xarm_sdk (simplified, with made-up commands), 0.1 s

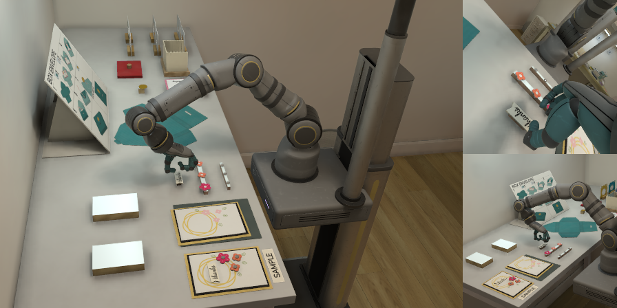R 430 64 39, -1 0 -100, -100 -2 1, 16, tips 14 19 90, 14 58 91, 5 36 62. Base. Camera 587 1155 900, -22 -79 -58, -97 21 7
arm.set_servo_cartesian([430.0, 63.8, 39.4, 179.4, 0.0, -89.1])
arm.set_gripper_position(165)
arm.move_thumb(13.8, 18.8, 90.1)
arm.move_index(14.2, 57.9, 91.0)
arm.move_middle(5.3, 36.3, 61.9)
base.move(0.0, 0.0, 0.0)

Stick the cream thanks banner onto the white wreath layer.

arm.set_servo_cartesian([433.6, 57.6, 30.0, 179.8, -0.3, -89.3])
arm.set_gripper_position(174)
arm.move_thumb(13.9, 18.6, 90.9)
arm.move_index(14.3, 59.6, 91.7)
arm.move_middle(5.2, 36.3, 61.8)
